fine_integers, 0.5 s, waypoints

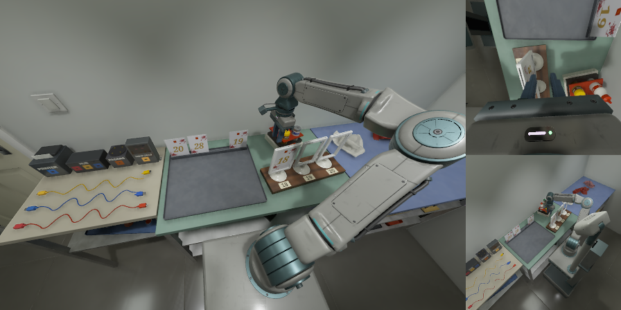R 482 -144 255, 0 -1 -100, 99 11 -1, 28. Base. Camera 1 136 714, 66 -12 -74, -17 -98 0
48170,-14411,25525,20893,23417,-159,2825,0,0,0

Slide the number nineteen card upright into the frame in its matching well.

62623,-1586,19114,21917,22406,-40,2825,-16,0,5
